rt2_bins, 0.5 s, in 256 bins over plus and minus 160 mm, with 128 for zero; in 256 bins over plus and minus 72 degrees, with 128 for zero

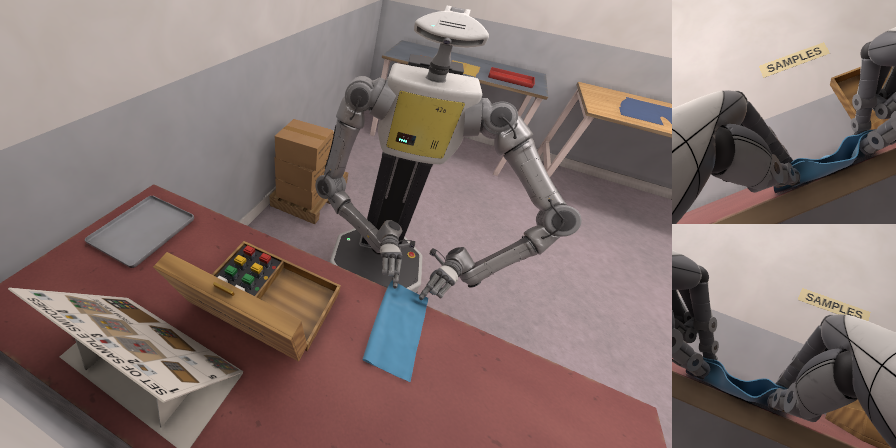R 570 24 23, 87 18 -47, 49 -10 87, 0, tips 17 42 135, 18 56 136, 7 47 76, -11 44 69. L 589 118 24, 73 -50 -47, -49 9 -87, 0, tips 17 -43 136, 17 -58 136, 7 -47 80, -11 -43 71. Base. Camera 1169 -109 847, -69 -10 -71, -23 97 10

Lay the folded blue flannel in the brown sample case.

0 137 126 170 129 135 127 255 128 128 128 128 128 128 128 128 124 128 129 123 137 126 169 130 134 127 255 132 105 111 134 150 110 128 128 124 128 128 125 128 128 128
